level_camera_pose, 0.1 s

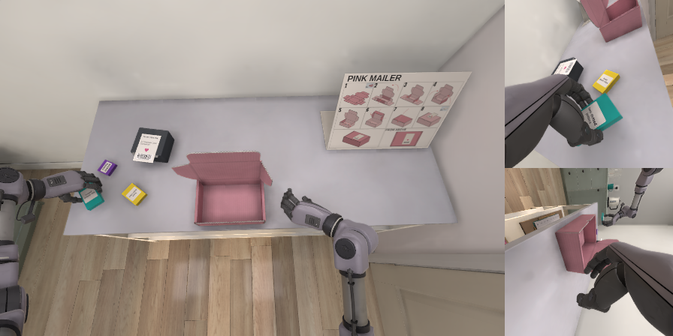R 143 704 161, -10 64 76, -100 -4 -9, 40, tips 15 19 124, 23 74 125, 5 74 125, -13 74 121, -34 75 109. L -570 751 194, 0 100 0, -80 -1 -60, 49, tips 15 -12 124, 23 -76 125, 5 -76 125, -13 -76 122, -33 -71 109. Base. Camera 1605, 0 93 36, 100 0 0
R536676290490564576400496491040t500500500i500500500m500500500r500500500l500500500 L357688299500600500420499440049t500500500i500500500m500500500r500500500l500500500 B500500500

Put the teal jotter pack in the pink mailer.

R536676290491564577400496491039i501500500r501500500 L369679296500600501419501441035t501487498i499507499m500504499r500502500
